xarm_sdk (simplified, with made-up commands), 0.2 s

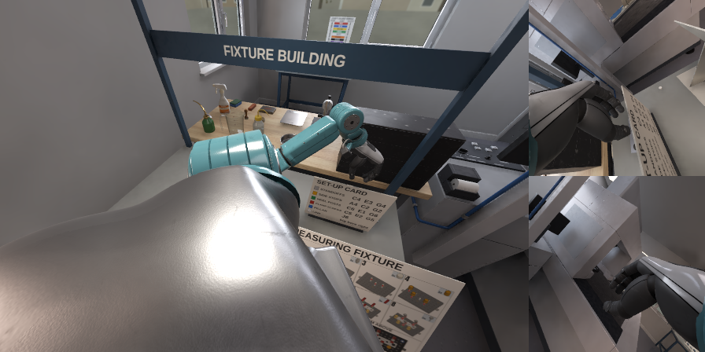R 500 -276 448, 56 0 -83, 83 0 56, 26, tips 15 26 125, 24 67 125, 6 67 126. L 415 435 304, -1 0 -100, -96 27 1, 27, tips 15 -26 125, 24 -67 126, 6 -68 125. Base. Head 80 46. Camera 32 80 733, 12 69 -71, 99 -17 0
right.set_servo_cartesian([499.6, -276.4, 448.1, 145.6, 0.2, 89.8])
right.set_gripper_position(229)
right.move_thumb(15.3, 26.3, 124.5)
right.move_index(24.1, 66.8, 125.3)
right.move_middle(5.9, 67.4, 125.5)
left.set_servo_cartesian([414.7, 435.5, 304.1, 179.5, -0.4, -105.7])
left.set_gripper_position(238)
left.move_thumb(14.7, -25.8, 124.9)
left.move_index(23.8, -67.5, 125.6)
left.move_middle(6.3, -67.8, 125.5)
base.move(0.0, 0.0, 0.0)
head.move(80.1, 45.6)

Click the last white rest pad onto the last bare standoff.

right.set_servo_cartesian([499.3, -276.4, 448.4, 145.6, 0.3, 89.8])
right.move_thumb(15.5, 26.4, 124.5)
right.move_index(24.1, 66.9, 125.3)
right.move_middle(5.9, 67.5, 125.5)
left.set_servo_cartesian([422.0, 436.2, 308.1, 179.9, -0.3, -105.4])
left.move_thumb(14.9, -26.4, 124.9)
left.move_middle(6.2, -67.0, 125.4)
base.move(-0.1, 0.1, 0.0)
head.move(79.9, 45.6)
